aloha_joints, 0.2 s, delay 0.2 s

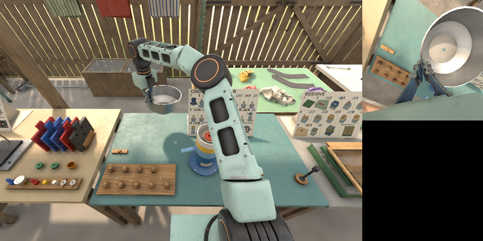R joints -4 62 58 55 -49 83 0, 607 299 255, 0 0 -100, 75 -67 0, 2. Torso joints 421. Base. Camera 0 135 765, 69 0 -73, 0 -100 0
[-0.073, 1.088, 1.011, 0.959, -0.855, 1.447, 0.004, 0.02, 0.421, 0.000, 0.000, 0.000]

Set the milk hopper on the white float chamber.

[0.057, 0.901, 1.089, 1.144, -0.792, 1.499, 0.045, 0.00, 0.422, 0.000, 0.000, 0.000]
